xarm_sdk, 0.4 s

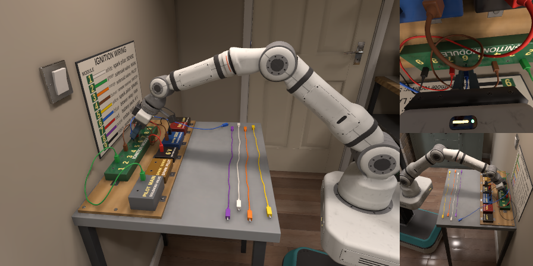R 845 105 921, 56 15 -82, -25 97 0, 11. Base. Camera 279 785 1350, 36 -81 -46, -92 -39 -4
arm.set_servo_cartesian([845.4, 105.2, 921.2, 179.9, 35.1, -165.4])
arm.set_gripper_position(81)
base.move(0.0, 0.0, 0.0)

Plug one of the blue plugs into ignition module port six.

arm.set_servo_cartesian([845.6, 105.4, 905.4, 180.1, 33.9, -164.9])
arm.set_gripper_position(4)
base.move(0.1, 0.0, 0.0)
